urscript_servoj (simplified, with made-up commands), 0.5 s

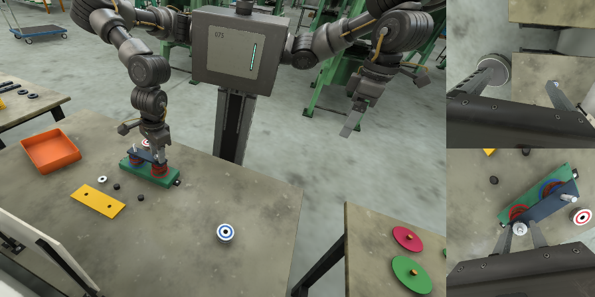R joints 108 14 -120 99 -62 14 23, 525 -131 105, -1 0 -100, -50 -87 0, 36. L joints 152 45 -138 112 -77 37 -142, 440 389 338, 0 0 -100, 96 -28 0, 110. Torso joints 706. Base. Camera 984 183 612, -74 -15 -65, -28 95 10
right: servoj([1.8769, 0.2460, -2.1022, 1.7215, -1.0780, 0.2366, 0.4041])
right: rq_move(171)
left: servoj([2.6549, 0.7782, -2.4145, 1.9618, -1.3410, 0.6522, -2.4824])
left: rq_move(0)
set_torso([0.706])
set_base([0.000, 0.000, 0.0000])

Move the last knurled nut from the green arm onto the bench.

right: servoj([1.8764, 0.2453, -2.1024, 1.7200, -1.0776, 0.2369, 0.4018])
right: rq_move(254)
set_base([0.000, 0.000, -0.0002])
